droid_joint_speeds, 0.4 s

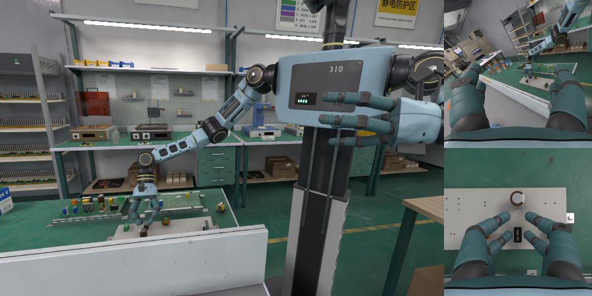R joints 14 36 3 52 67 -68 6, 480 -446 51, 33 38 -86, 76 -65 0, 22, tips 19 -19 131, 19 19 130, -19 18 131, -19 -18 130. L joints 8 49 -8 120 128 -61 0, 404 100 453, 6 -100 -7, -90 -2 -43, 112, tips 19 66 131, 19 -66 131, -19 -66 131, -19 66 131. Torso joints 867. Base. Camera 826 175 500, -76 -60 -25, -62 78 2

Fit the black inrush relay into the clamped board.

[0.05, -0.02, -0.01, -0.10, -0.01, 0.03, -0.06, 0.88, 0.000, 0.017, 0.001, 0.000, -0.017, 0.000, 0.000, -0.016, 0.000, 0.000, 0.017, 0.000, 0.00, 0.00, 0.00, 0.00, 0.00, 0.00, 0.00, 0.00, 0.000, 0.000, 0.000, 0.000, 0.000, 0.000, 0.000, 0.000, 0.000, 0.000, 0.000, 0.000, 0.000, 0.000, 0.000, 0.000]
